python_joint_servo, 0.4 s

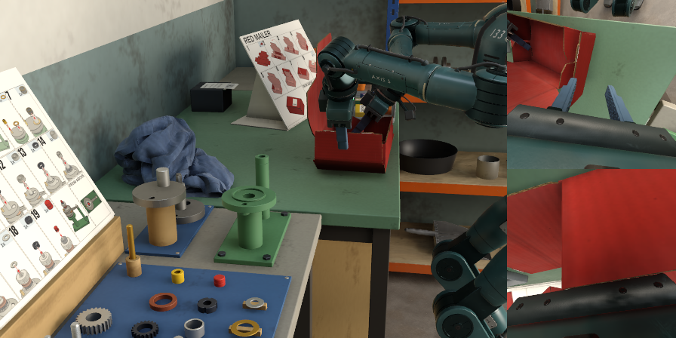R joints 89 30 -103 124 -135 85 -78, 442 -75 23, 58 -1 -81, 3 100 0, 2. L joints 94 71 -86 99 119 -85 28, 436 289 130, -3 -49 -87, 2 87 -49, 50. Torso joints 287. Base. Camera 309 1572 523, 23 -91 -34, -97 -24 -3
right.servo_j([1.546, 0.526, -1.801, 2.168, -2.349, 1.481, -1.364])
right.gripper.move(0.002)
left.servo_j([1.639, 1.232, -1.501, 1.727, 2.075, -1.476, 0.480])
left.gripper.move(0.050)
torso.move(0.287)
base.move(0.000, 0.000, 0.000)

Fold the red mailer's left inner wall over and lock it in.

right.servo_j([1.537, 0.526, -1.815, 2.168, -2.378, 1.479, -1.354])
right.gripper.move(0.000)
left.servo_j([1.458, 1.287, -1.505, 1.649, 2.262, -1.325, 0.229])
